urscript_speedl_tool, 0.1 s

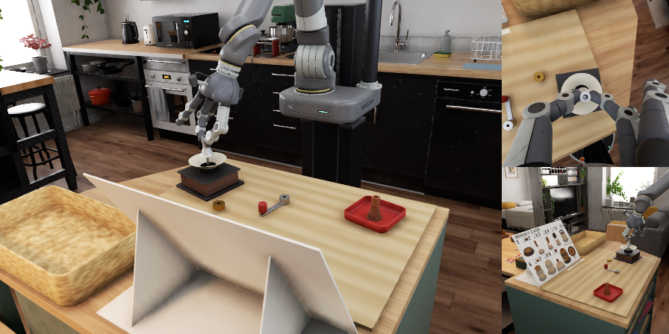R -144 375 1053, -39 91 -13, -52 -10 85, 12, tips 0 -19 175, 30 108 170, 0 15 178, -30 94 177. Base. Camera 534, -2 41 91, 100 6 0

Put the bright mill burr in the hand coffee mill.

speedl(in_tool([-0.007, -0.002, 0.010, 0.03, -0.03, 0.01]), a=5)
rq_move(254)
set_thumb([0.000, 0.000, 0.000])
set_index([0.000, 0.000, 0.000])
set_middle([0.000, 0.000, 0.000])
set_ring([0.000, 0.000, 0.000])
set_base([0.000, 0.000, 0.00])
